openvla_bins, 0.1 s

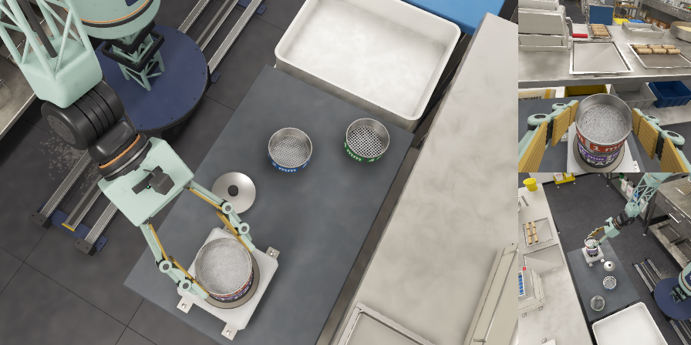R -68 159 776, 55 73 39, -71 66 -25, 100. Camera 983, 0 -35 -94

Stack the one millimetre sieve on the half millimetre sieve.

128 129 131 128 128 128 129
